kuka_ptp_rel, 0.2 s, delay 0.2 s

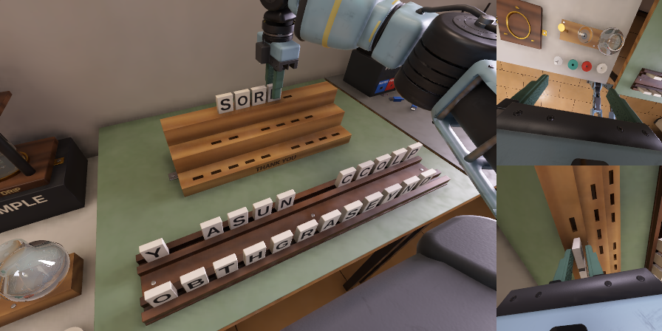R joints 128 31 -90 53 94 -99 -67, 657 -307 1008, 1 0 -100, -100 1 -1, 24. L joints 13 119 35 110 123 -95 35, 402 381 1117, 0 0 -100, 0 -100 0, 110. Torso joints 385. Base. Head -24 46. Camera 196 -33 1288, 63 -28 -72, -41 -91 0

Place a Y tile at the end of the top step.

R: PTP_REL {A1 2.21, A2 -0.59, A3 1.36, A4 0.81, A5 0.35, A6 -3.01, A7 1.67}
